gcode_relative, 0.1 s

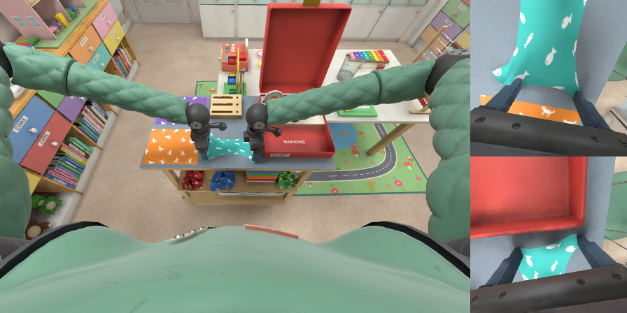R 550 -77 773, 0 1 -100, -99 -11 0, 95. L 551 129 773, 0 -1 -100, -100 3 0, 90. Base. Head 0 60. Camera 126 0 1452, 49 0 -87, 0 -100 0

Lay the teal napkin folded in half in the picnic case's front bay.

T1 G91 G1 X0.0 Y-1.2 Z0.0 A0.0 B0.0 C0.0 S96.2
T2 G91 G1 X0.0 Y0.0 Z0.0 A0.0 B0.0 C0.0 S91.3
